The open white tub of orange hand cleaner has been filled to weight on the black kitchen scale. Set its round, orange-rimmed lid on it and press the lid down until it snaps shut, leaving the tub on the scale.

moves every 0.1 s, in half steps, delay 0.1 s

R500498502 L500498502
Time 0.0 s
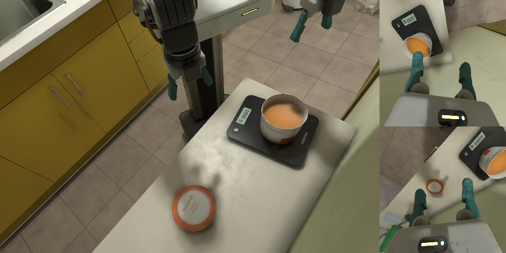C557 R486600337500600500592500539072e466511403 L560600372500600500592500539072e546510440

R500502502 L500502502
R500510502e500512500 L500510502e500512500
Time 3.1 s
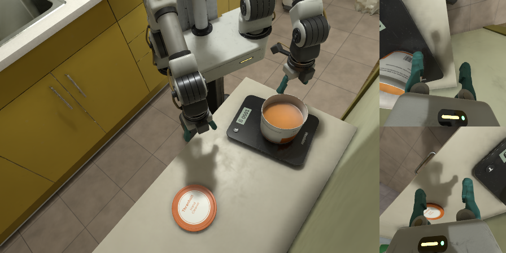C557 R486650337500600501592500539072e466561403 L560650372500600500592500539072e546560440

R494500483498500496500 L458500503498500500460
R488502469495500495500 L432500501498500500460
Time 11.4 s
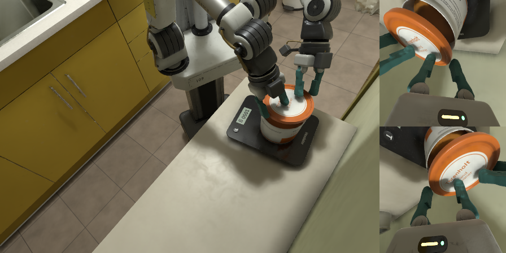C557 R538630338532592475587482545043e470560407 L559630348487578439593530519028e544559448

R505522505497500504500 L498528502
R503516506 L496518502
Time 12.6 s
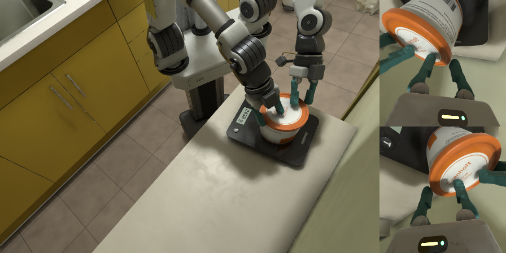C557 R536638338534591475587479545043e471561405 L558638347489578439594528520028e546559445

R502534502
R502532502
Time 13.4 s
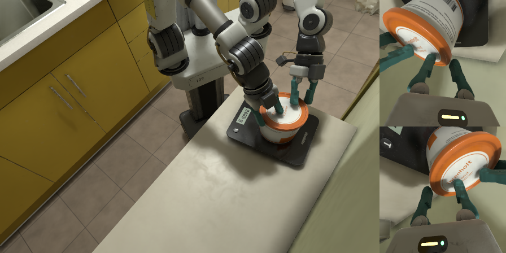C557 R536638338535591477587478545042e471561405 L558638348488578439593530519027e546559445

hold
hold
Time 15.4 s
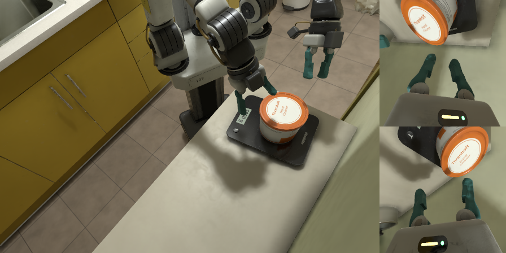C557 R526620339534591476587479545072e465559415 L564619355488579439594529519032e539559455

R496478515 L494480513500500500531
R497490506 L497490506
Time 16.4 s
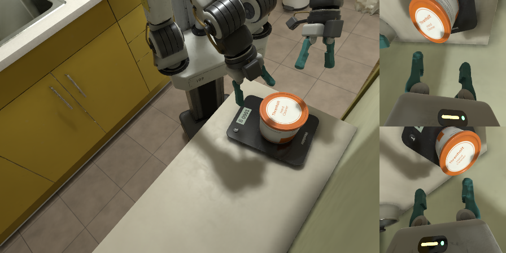C557 R525616341534591476587479545072e463558418 L563615357488579439594529519072e536559459

hold
hold
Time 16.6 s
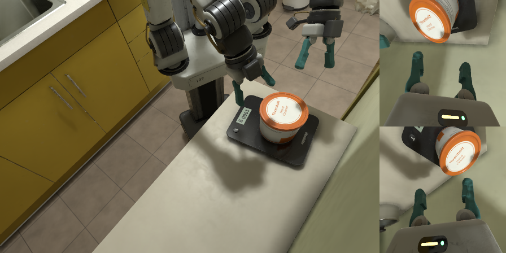C557 R525616341534591476587479545072e463558418 L563615357488579439594529519072e536559459

done
